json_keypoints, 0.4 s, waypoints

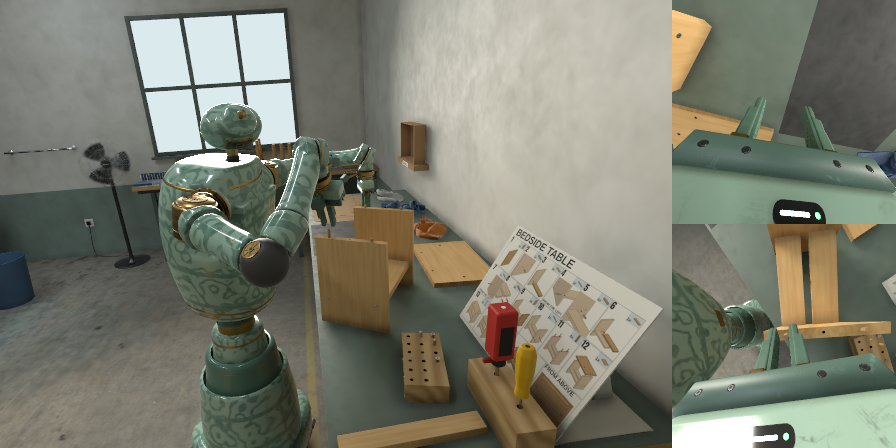R 376 -112 1128, 5 42 -91, 99 -13 0, 15. L 427 372 1012, -1 -1 -100, -28 96 0, 50. Base. Camera 575 -1039 1443, -18 93 -32, 98 17 -7
{"right": {"points": [369.5, -161.9, 1237.1, 358.7, -109.5, 1128.3, 393.4, -113.9, 1128.3]}, "left": {"points": [427.9, 373.3, 1132.2, 416.7, 406.0, 1012.1, 436.4, 339.0, 1012.3]}, "base": [0.0, 0.0, 0.000]}

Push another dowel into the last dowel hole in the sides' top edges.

{"right": {"points": [370.1, -161.4, 1237.8, 366.7, -110.1, 1128.9, 386.5, -112.7, 1128.9]}, "left": {"points": [428.0, 373.3, 1132.1, 416.7, 406.0, 1012.0, 436.4, 339.0, 1012.2]}}
